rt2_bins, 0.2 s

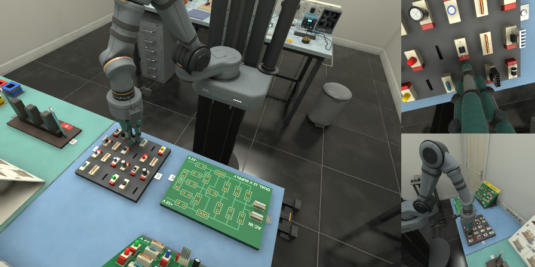R 431 -188 843, 0 0 -100, 50 -86 0, 19. Base. Camera 843 193 1466, -65 -20 -73, -39 92 9

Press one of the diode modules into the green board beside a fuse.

0 129 133 146 128 128 125 255 128 128 128
